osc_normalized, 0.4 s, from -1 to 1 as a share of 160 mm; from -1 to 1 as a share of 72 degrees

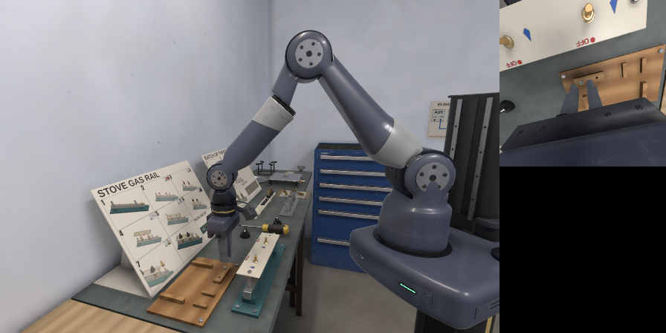R 469 -219 65, 0 0 -100, 63 78 0, 18. Base. Camera 631 390 438, -36 -91 -20, -93 37 -2

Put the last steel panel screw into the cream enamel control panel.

[0.008, -0.043, -0.065, 0.001, -0.003, 0.102, 0.67, 0.000, 0.000, 0.000]
